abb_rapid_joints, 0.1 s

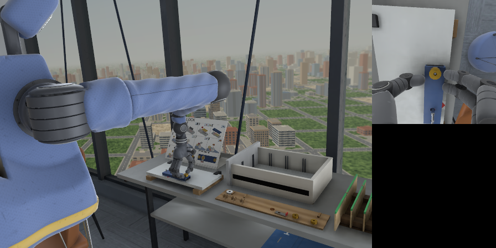R joints 91 2 -110 79 -70 4 -20, 777 159 60, -1 0 -100, -99 -13 1, 37, tips 0 -30 159, 15 29 160, -15 29 160. Torso joints 744. Base. Camera -163 -959 684, 64 73 -23, 74 -67 -8
MoveAbsJ [90.5,2.0,-110.2,79.0,-70.3,4.4,-20.1], vmax, fine, tool0;
g_MoveTo 36.6;
Set_thumb [0.0,-30.1,158.7];
Set_index [15.2,29.1,159.6];
Set_middle [-15.2,29.0,160.0];
Set_torso [744.3];
Set_base [0.0,0.0,0.0];

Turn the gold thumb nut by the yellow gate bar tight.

MoveAbsJ [90.5,1.9,-110.2,78.9,-70.3,4.4,-20.1], vmax, fine, tool0;
g_MoveTo 36.8;
Set_thumb [0.0,-30.3,158.8];
Set_index [15.2,29.0,159.6];
Set_base [0.0,0.1,0.0];
